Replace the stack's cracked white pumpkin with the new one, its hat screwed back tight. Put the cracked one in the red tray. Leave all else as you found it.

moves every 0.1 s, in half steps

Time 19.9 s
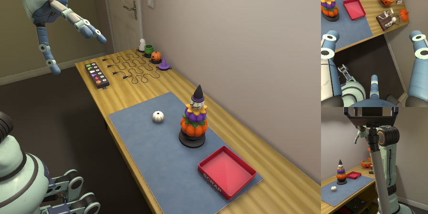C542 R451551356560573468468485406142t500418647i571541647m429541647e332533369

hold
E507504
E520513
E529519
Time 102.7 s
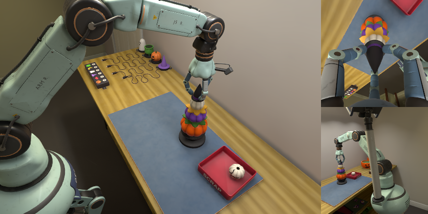C542 R533619400500600500429500430039t500473646i524514646m476514647e455538367

R500500500500394500500t500499500i501501500
R500500500500392500500t500498500m499501500
R500500500500392500500t500498500i501500501
R500500500500390500500t500498500
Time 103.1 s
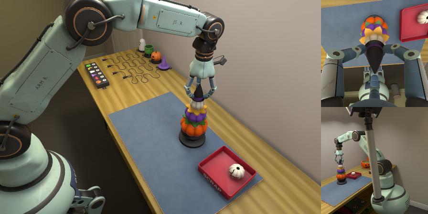C542 R533619400500600500502500400042t500472646i525515646m475515647e455538367

R500500500498390500500i501500500
R500500500498392500500
R500500500500388502500
R500500500500390502500
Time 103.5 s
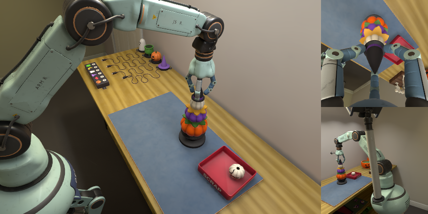C542 R533619400500600500576500435043t500471646i525515646m475515647e455538367

R502500500500392500500
R500500500500392500500
R500500500500390500500
R500500500498390500500
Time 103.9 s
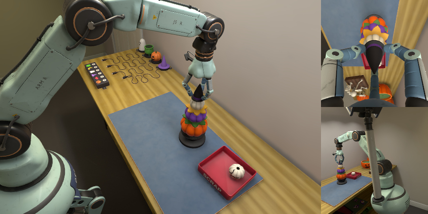C542 R533619401500600500599500512043t500471646i526515646m475515647e455538367

R500500500498390500500
R500500500500392500500
R500500500500390502500
R500500500498390502500
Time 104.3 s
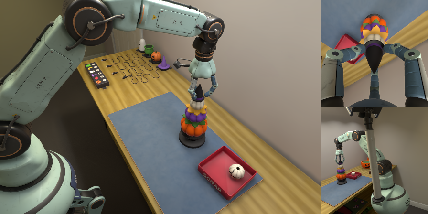C542 R533619400500600500557500582043t500471646i526515646m475515647e455538367

R500500500500390500500
R500500500500390500500
R500500500500392500500
R500500500500388500500
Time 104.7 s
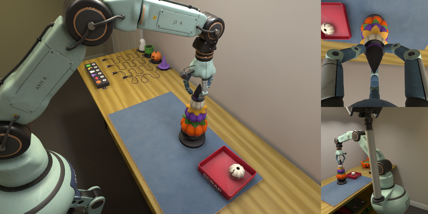C542 R533619400500600500478500597043t500471646i526515646m475515647e455538367

R500500500498390500500
R500500500498390500500
R500500500500390500500
R500500500500390500500
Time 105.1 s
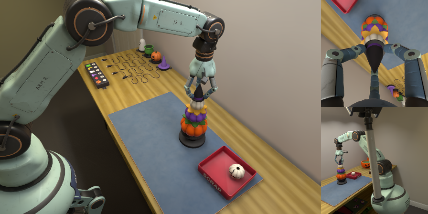C542 R533619400500600500413500549043t500471646i526515646m475515647e455538367

R500500500500390500500
R500500500500396500500
R500500500500436500500
hold
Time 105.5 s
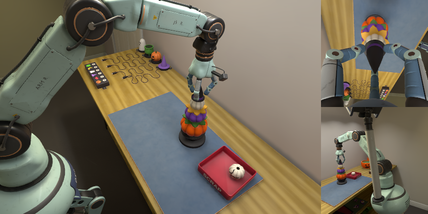C542 R533619400500600500402500482043t500471646i526515646m475515647e455538367

hold
hold
Rt500504500i496498500m504497500
hold
Rt500504500i496498500m504497500
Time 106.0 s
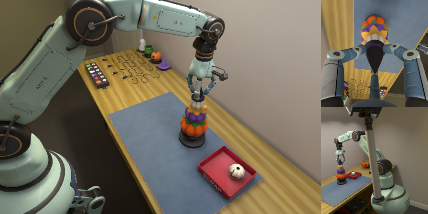C542 R533619400500600500402500481037t500474646i523513646m477513647e455538367

R500500500500502500500t500504500i496498500m505497500
Rt500504501i500499500m501500500
R500500500500510500500t500499500i499499499m502499499
R500502500500548500500t500505498i492495497m509495496
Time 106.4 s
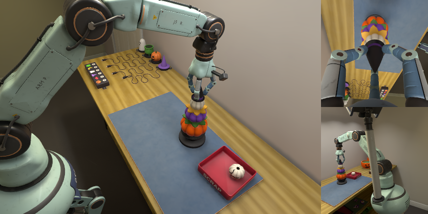C542 R533619401500600500401500485035t500476647i523513647m478513647e455538367

R500504500500588500500t500510495i484492493m516490492
R500502500500606500500t500515493i479490490m520488489
R500500500500608500500t500514494m519488490
R500500500500608500500
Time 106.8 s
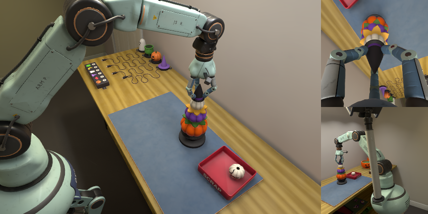C542 R533619401500600500416500555031t500477646i521511646m480511646e455538367

R500500500500610500500
R500500500500610500500i481490491
R500500500500610500500
R500500500502612498500
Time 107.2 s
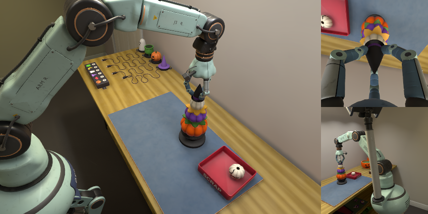C542 R533619400500600500485500599031t500477646i521511646m480511646e455539367

R500500500502610498500
R498500500500608500500
R500500502500610500500
R500500502500610500500
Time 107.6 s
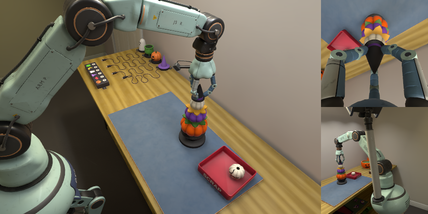C542 R533619400500600500563500578031t500477646i520511646m480511646e455538367

R500500502502610500500
R500500502502610500500
R500500502500608498500
R500500502500610498500
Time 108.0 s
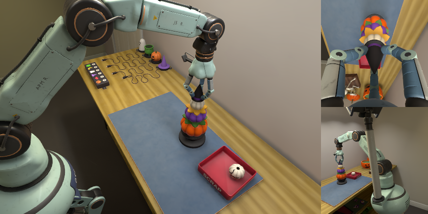C542 R533619400500600500600500506031t500477646i520511646m479511646e455538367

R500500502502610500500
R500500502502608500500
R502500502500610500500
R502500502500610500500
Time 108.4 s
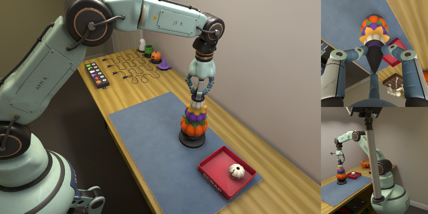C542 R533619400499600500571500429031t500477646i520512646m479511646e455539367

R502500502500608498500
R502500502500610498500t500514494i482490491m520490490
R502500502500608498500
R502500502500610500500
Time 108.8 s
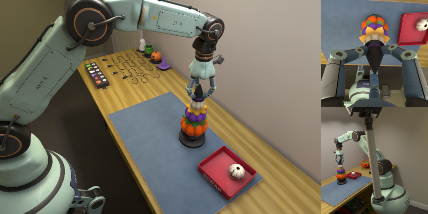C542 R533619400500600500496500400031t500477646i520512646m479511646e455538367

R502500502500612500500
R502500500500610498500
R502500500500602498500
R502500500500562500500
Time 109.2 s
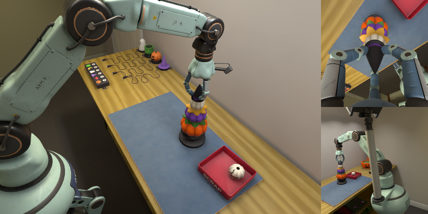C542 R533619401500600500425500434031t500477646i521512646m480512646e455538367

R502500500500524500500
hold
hold
R500500500500498500500t500510495i486492493m514492493
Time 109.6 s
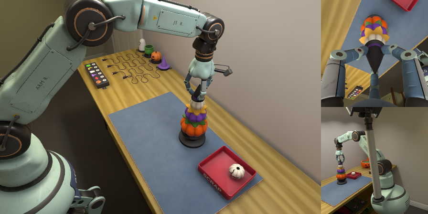C542 R533619401500600500418500443031t500477646i521512646m480512646e455539367

R500498500t500504499i495497498m505497498
R500498500500498500500t500499500i501500500m499501500
R500500500500490500500t500497500i502501500m497502500
R500500500500452500500t500496500i503502500m497502500
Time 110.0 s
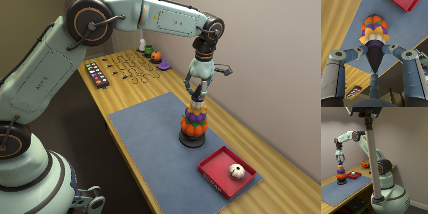C542 R533619401500600500420500440035t500475646i522513647m478513647e455538367

R500500500500412500500
R500500500500394500500i502501500
R500500500500392500500m498501500
R500500500500390500500t500499500i501500500
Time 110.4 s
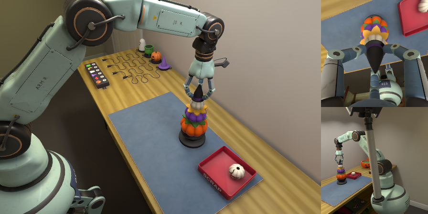C542 R533619401500600500482500402041t500472646i525515647m475514647e455538367

R500500500500392500500t500498500i501500500
R500500500500390500500
R500500500500388500500
R500500500498390500500
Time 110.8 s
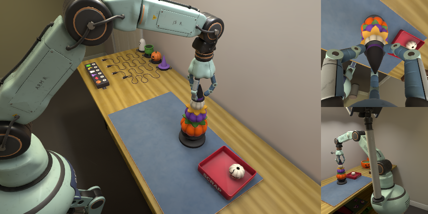C542 R533619401500600500560500420043t500471646i526515647m474515647e455538367

R500500500498390500500
R500500500500390502500
R500500500500390502500
R500500500500392500500
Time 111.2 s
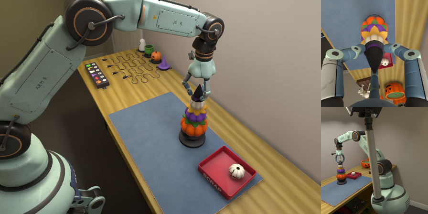C542 R533619401500600500600500492043t500470646i526515647m474515647e455538367

R500500500500390500500
R500500500498390500500
R500500500498390500500
R500500500500388500500
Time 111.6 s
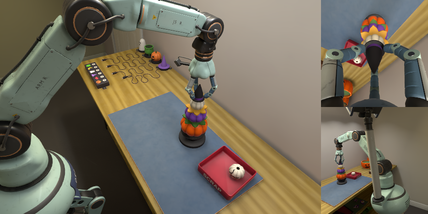C542 R533619401500600500573500568043t500470646i526515647m474515647e455538367

R500500500500390500500
R500500500498390500500
R500500500498390500500
R500500500500390502500
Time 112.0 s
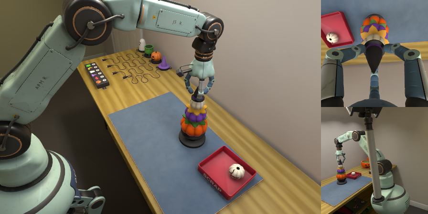C542 R533619401501600500498500600043t500470646i526515647m474515647e455538367

R500500500500390502500
R500500500500390500500
R500500500500392500500
R500500500498392500500
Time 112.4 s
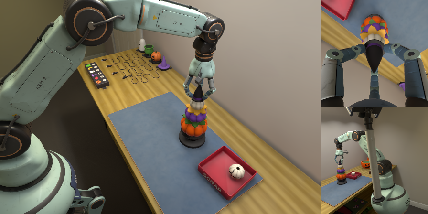C542 R533619401500600500425499566043t500470646i526515647m474515647e455538367

R500500500500390500500
R500500500500390500500
R500500500500398500500
R500500500500436500500
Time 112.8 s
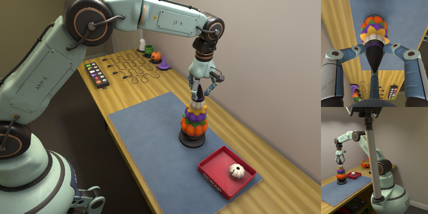C542 R533619401500600500401500490043t500470646i526515647m474515647e455538367

hold
hold
hold
Rt500504500i495498500m504497500
hold
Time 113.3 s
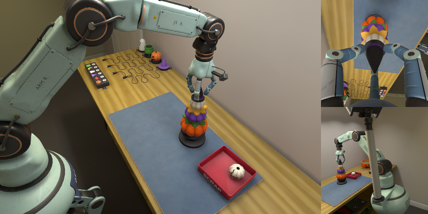C542 R533619400500600500402500481042t500471646i525514647m475514647e455538367

Rt500504500i496497500m504498500
R500500500500502500500t500504501i500499500m505498500
Rm505498500
R500500502500508500500t500501500i498499500m501500500
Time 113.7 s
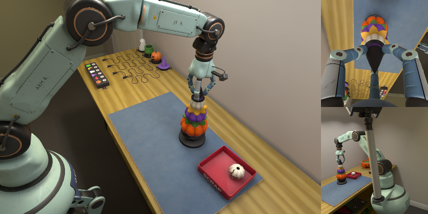C542 R533619400500600500402500482034t500475647i523513647m479512647e455538367

R500502500500548500500t500506497i490495496m507496496
R500504500500588500500t500510495i484491493m512492493
R500502500500604500500t500511495i483491492m514491493
R500500500500610500500t500512495i482491492m515490493
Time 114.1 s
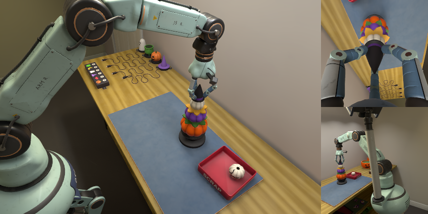C542 R533619400500600500407500536031t500476646i522512646m481512646e455538367

R500500500500610500500t500514494i481490490m517489491
R500500500500610500500i480490490
R500500500500610498500
R500500502500610498500
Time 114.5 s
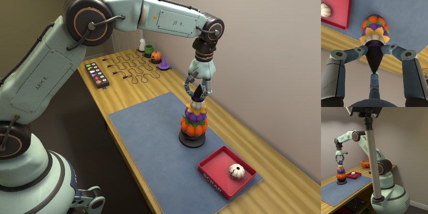C542 R533619400500600500464500593031t500476646i521512646m481511646e455538367

R500500502502610500500
R500500500502610500500
R500500500500610500500
R500500500500608500500
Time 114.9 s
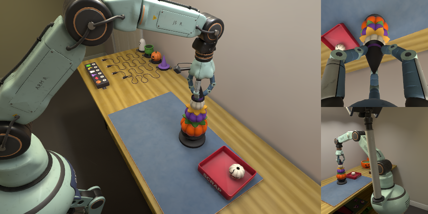C542 R533619400500600500546500589031t500476646i521512646m480511646e455538367

R500500500502608500500
R500500500502612500500
R500500502500610500500
R500500502500610500500
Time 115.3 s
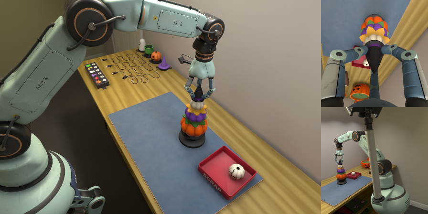C542 R533619400500600500597500525031t500476646i521512646m480511646e455539367

R500500502500608498500
R500500500500608498500
R500500502500610500500
R500500502502610500500
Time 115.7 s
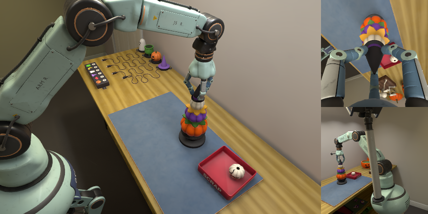C542 R533619400500600499584500446031t500477646i520512646m480511646e455539367

R500500502500610498500
R500500500500608498500t500514494i482489491m519490490
R500500502500610500500
R500500502500610500500
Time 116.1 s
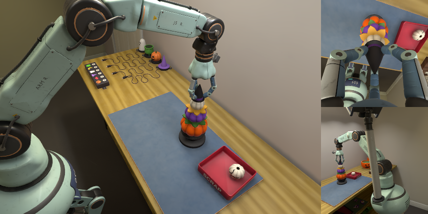C542 R533619400500600500516500401031t500477646i521512646m480512646e455539367

R500500502500610498500
R500500500500610498500
R500500500502608500500
R500500502502602500500
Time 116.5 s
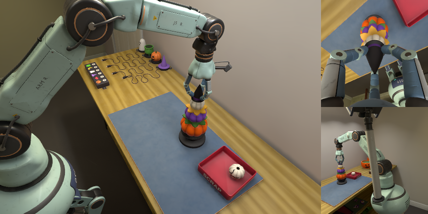C542 R533620400500600500437500422031t500477646i521512646m481512646e455538367

R500500502500564500500
hold
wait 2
R500500500t500507497i490495496m509494496
R500498500t500501500i499500500m501500500
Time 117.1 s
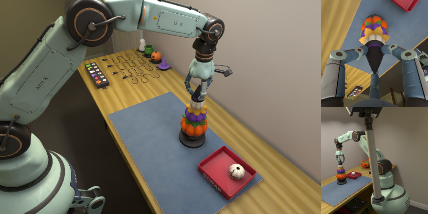C542 R533619400500600500418500442032t500477646i522512646m480512646e455539367

R500498500500498500500t500498500i502501500m498501500
R500500500500490500500t500496500i503502500m497502500
R500500500500452500500m497502500
R500500500500412500500i502501500m498501500
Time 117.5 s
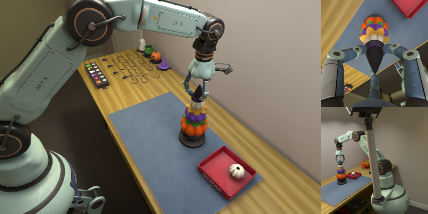C542 R533619400500600500435500424039t500473646i525514647m477514646e455538367

R500500500500396500500t500499500m498501500
R500500500500390500500t500498500m498501500
R500500500500390500500
R500500500500390500500
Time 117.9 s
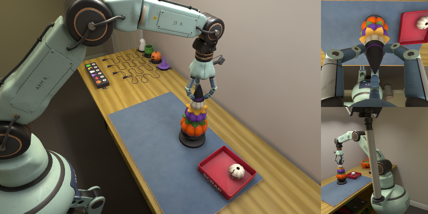C542 R533619400500600500512500401042t500471646i525514647m475515646e455538367

R500500500500390500500i500501500m499500500
R500500500498390500500
R500500500498390500500
R500500500500390500500
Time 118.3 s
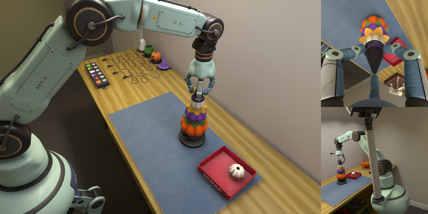C542 R533619401500600500582500443043t500471646i525515647m475515647e455538367

R500500500500390502500
R500500498500390502500
R500500500500390500500
R500500500500390500500
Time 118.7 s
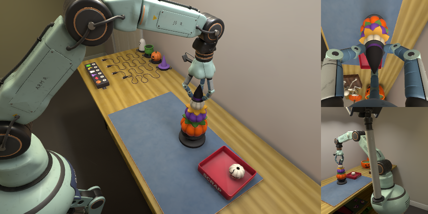C542 R533619400500600500597500523043t500471646i525515647m474515647e455538367

R500500500498392500500
R500500500498392500500
R500500500500390500500
R500500500500390500500
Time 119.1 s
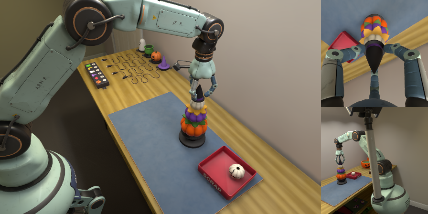C542 R533619400500600500549500587043t500471646i525515647m474515647e455538367

R500500500500390500500
R500500500498390502500
R500500500498390500500
R500500500500388500500
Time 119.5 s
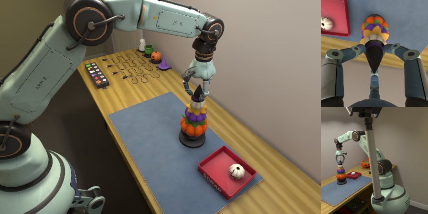C542 R533619400500600500468500595043t500471646i525515647m474515647e455538367

R500500500500390500500
R500500500500390500500
R500500500498390500500
R500500500498392500500
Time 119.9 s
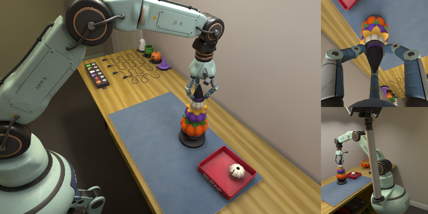C542 R533619400500600500408500539043t500471646i525515647m474515647e455538366

R500500500500390500500
R500500500500398500500
R500500500500438500500
R500500500500478500500
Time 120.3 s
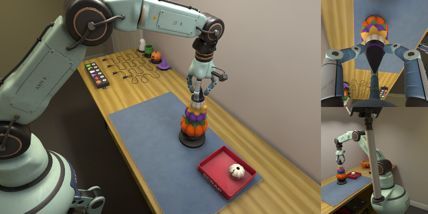C542 R533619400500600500402500481043t500471646i525515647m474515647e455538367

R500500500500496500500
hold
Rt500504501i495497500m504497500
hold
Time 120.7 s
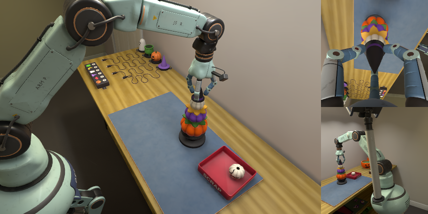C542 R533619400500600500402500480039t500473647i523514647m476514647e455538366

R500500500500502500500t500505500i495497500m504498500
Rt500506500i495497500m504498500
R500500500500502500500t500503500i499499500m502499500
Rt500506498i492495496m507496497
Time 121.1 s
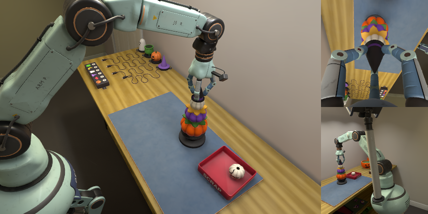C542 R533619400500600500402500482034t500476648i521513648m478513647e455538366

R500502500500508500500t500511495i485491492m514492493
R500502500500548500500t500516492i480488488m519489489
R500502500500588500500t500515493i480489489m518489490
R500500500500606500500m518490491
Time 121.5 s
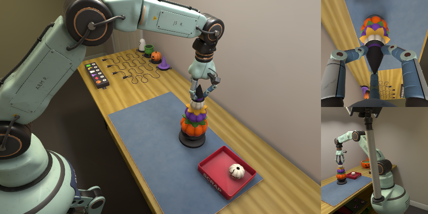C542 R533620400500600500404500526030t500477646i520512646m480511646e455538367

R500500500500610500500i481489490
R500500500500610500500
R500500500502608500500
R500500500502610500500
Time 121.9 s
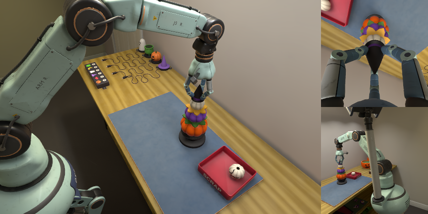C542 R533620400500600500454500589030t500477646i520512646m480511646e455538366

R500500502500610500500
R500500502500612500500
R500500502500610500500
R500500500500608500500
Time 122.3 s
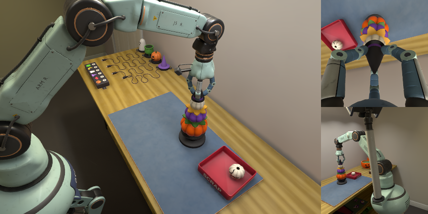C542 R533620400500600500536500593030t500477646i520512646m480511646e455538367

R500500500502610500500
R500500502502610498500
R500500502500608498500
R500500502500610500500
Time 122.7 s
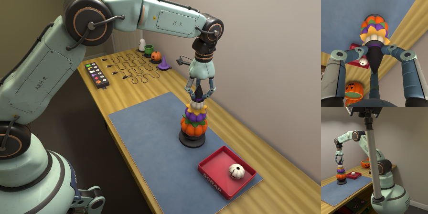C542 R533620400500600500593500536030t500477646i520512646m479511646e455538367

R500500502500610500500
R502500500500610500500
R502500500502612498500
R500500500502610498500
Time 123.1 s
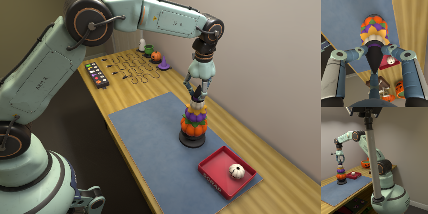C542 R533620400500600500589500455030t500477646i520512646m479511646e455538367

R500500500500610500500
R502500500500610500500
R502500500500610498500
R500500500500610498500m519492491
